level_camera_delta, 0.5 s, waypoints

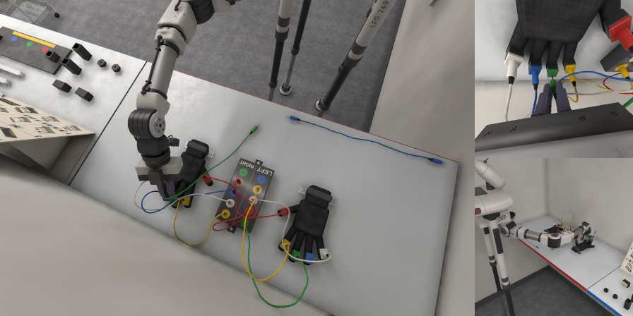R -244 607 74, -1 76 -65, 100 1 0, 11. Base. Camera 1534, -7 95 29, 100 7 0

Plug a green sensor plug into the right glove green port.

R502513498500500500489
